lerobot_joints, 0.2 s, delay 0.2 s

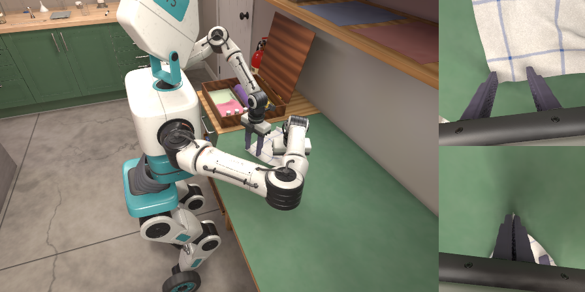R joints 98 56 -101 111 -86 73 -14, 457 -207 47, 10 18 -98, -93 37 -3, 2. L joints 117 -2 -124 94 119 -57 101, 399 -35 17, 0 0 -100, 39 -92 0, 52. Torso joints 278. Base. Camera -36 -818 812, 25 71 -66, 94 -34 -1
{"right_j1.pos": 98.1, "right_j2.pos": 55.6, "right_j3.pos": -100.6, "right_j4.pos": 110.6, "right_j5.pos": -85.8, "right_j6.pos": 72.7, "right_j7.pos": -13.9, "right_grip.pos": 2, "left_j1.pos": 116.8, "left_j2.pos": -2.0, "left_j3.pos": -124.4, "left_j4.pos": 94.2, "left_j5.pos": 119.4, "left_j6.pos": -56.5, "left_j7.pos": 101.5, "left_grip.pos": 41, "t1.pos": 278.1, "forward.pos": 0.0, "left.pos": 0.0, "turn_left.pos": 0.0}

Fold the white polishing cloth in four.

{"right_j1.pos": 98.1, "right_j2.pos": 55.6, "right_j3.pos": -100.6, "right_j4.pos": 110.7, "right_j5.pos": -85.8, "right_j6.pos": 72.7, "right_j7.pos": -13.9, "right_grip.pos": 1, "left_j1.pos": 116.4, "left_j2.pos": -2.0, "left_j3.pos": -124.8, "left_j4.pos": 94.3, "left_j5.pos": 118.9, "left_j6.pos": -56.0, "left_j7.pos": 101.7, "left_grip.pos": 41, "t1.pos": 278.1, "forward.pos": 0.0, "left.pos": 0.0, "turn_left.pos": 0.0}
